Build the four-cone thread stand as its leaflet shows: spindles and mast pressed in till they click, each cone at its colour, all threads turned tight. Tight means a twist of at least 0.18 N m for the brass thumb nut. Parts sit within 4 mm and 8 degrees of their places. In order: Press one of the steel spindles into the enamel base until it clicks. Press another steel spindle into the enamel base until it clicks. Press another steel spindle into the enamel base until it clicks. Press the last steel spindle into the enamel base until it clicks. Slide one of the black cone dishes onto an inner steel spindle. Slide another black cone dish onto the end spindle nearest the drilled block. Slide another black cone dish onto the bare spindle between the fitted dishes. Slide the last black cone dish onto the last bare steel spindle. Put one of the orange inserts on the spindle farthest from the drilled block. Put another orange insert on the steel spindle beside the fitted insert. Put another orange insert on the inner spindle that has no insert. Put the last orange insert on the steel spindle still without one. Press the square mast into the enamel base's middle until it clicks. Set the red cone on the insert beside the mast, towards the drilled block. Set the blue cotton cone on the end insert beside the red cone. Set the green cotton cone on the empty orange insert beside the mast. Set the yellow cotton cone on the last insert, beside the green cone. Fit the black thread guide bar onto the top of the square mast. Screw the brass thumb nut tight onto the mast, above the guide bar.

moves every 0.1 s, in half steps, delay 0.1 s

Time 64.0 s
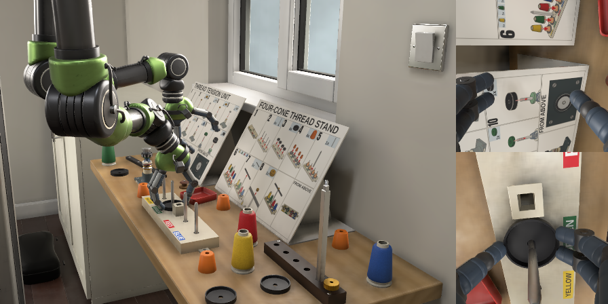C516 R467617555498600499409498458050t500465645i512532646m488532646e439540466 L483590617560576522428564474081t500550646i512452647m488452647e392539559

R498502499500498500500t500499500i500501500m500501500
Rt500498500i500502500m500502500
Rt500497500i500503500m500503500
R499498497t500499500i500499500m500499500
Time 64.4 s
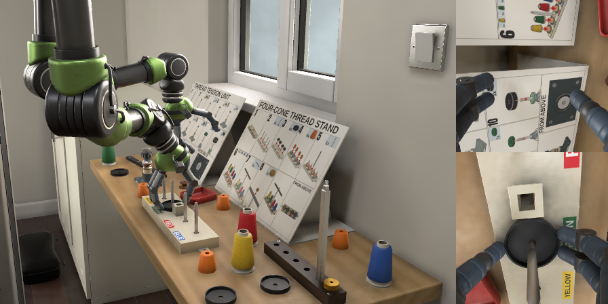C516 R467617555498600499410498457054t500464645i512535647m488535647e439540465 L483590617560576522428564474081t500550646i512452647m488452647e392539559

R499484496499502502500t500494501i500506500m500506500
R503464491500508500500t500489501i500508500m500509500
R513444469501522498500t500492501i500508500
R526432443501536496500t500497500
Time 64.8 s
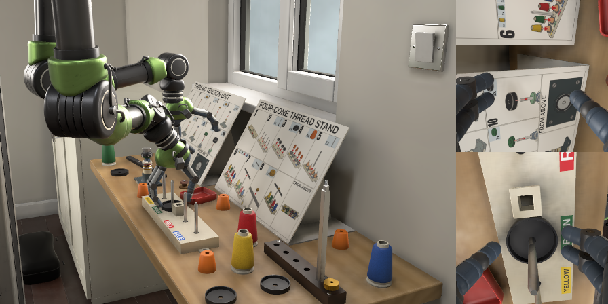C516 R467614554498600499408498460068t500456646i512541647m488541647e439540465 L483590617560577522428564474081t500550646i512452647m488452647e392539559

R540422414501546496500
R552418397501552496500
R560418387502552494500
R565422385500552494500
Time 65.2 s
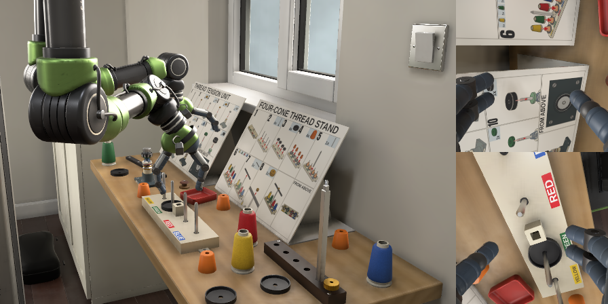C516 R475600539500600501401500487072t500455645i512543647m488544647e437540454 L483590617560576522428564474081t500550646i512452647m488452647e392539559

R570430382500550494500
R573436381500552494500
R578442379502552494500
R580450379502552494500
